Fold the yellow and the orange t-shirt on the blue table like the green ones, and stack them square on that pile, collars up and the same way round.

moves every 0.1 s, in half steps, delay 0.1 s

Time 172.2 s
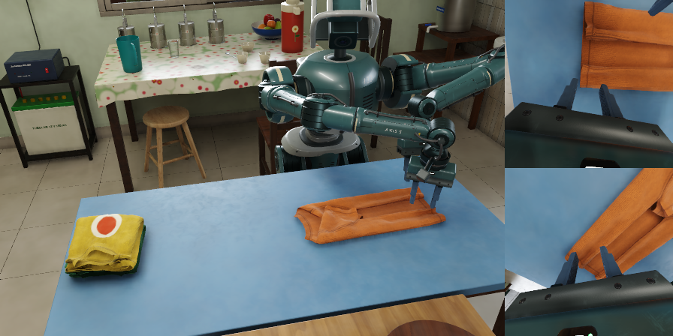C531 R608678490499600507406496535041e540620515 L614682525499597476400497492041e682607564

R530514506503468499500 L501506498497486501500
R527514507503470499503 L501506498
R524514506501472498500 L501508498
R521514507501472498500 L501506498
R518514508500472500500 L501506498
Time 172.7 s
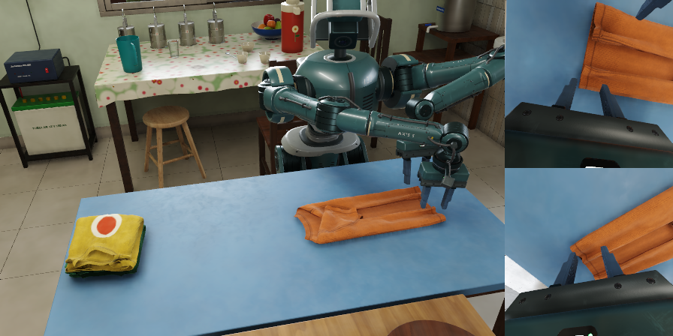C531 R616681491498600508400497506044e549625519 L614684525501597474402496481044e681607563

R514514508500474500500 L501506498
R511514509501476498500 L502506496
R508512508501480498500 L501506498
R506508507500488500500
L500500500
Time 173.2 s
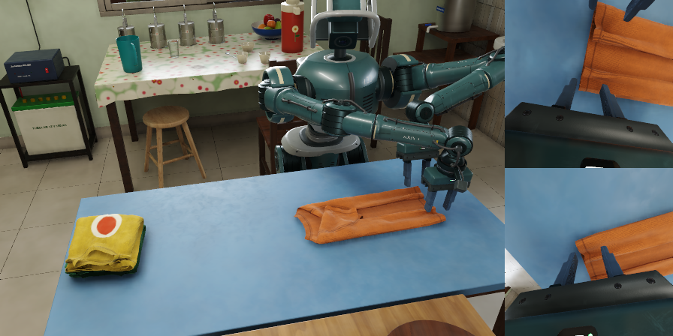C531 R620685493497600508401498483044e553628521 L614685524501597474402496481044e681608562

hold
hold
R501512498 L498512499
R504524500499500502500 L498524499
R504530500500500504500 L500526500
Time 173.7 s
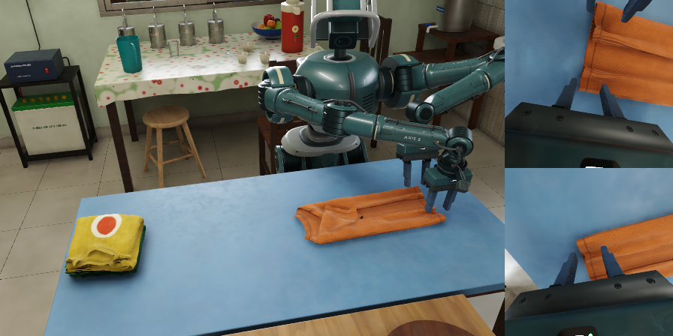C531 R620686494496600508402498481044e554629521 L614686524501597474402496481044e681608562

R504526502 L500522500
R502520501499500502500 L500520500e496502494
R500516500e506502502 L500518500
R500514500 L500514500
R500510500 L500510500
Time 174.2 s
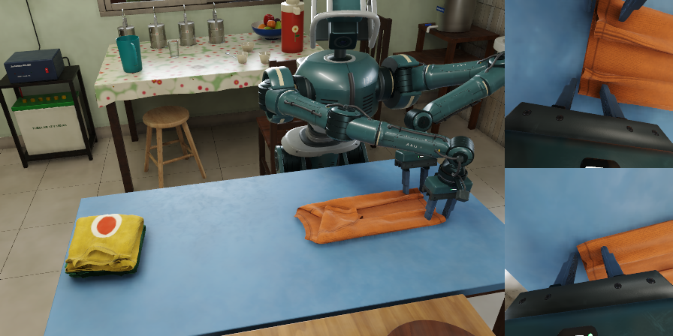C531 R621693494494600508402496481044e557632523 L614692524501597474402496481044e680610560

R500508500 L500506500
L500504500
hold
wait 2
R500504500500500500495 L500504500500500500495
R497504501 L498504499
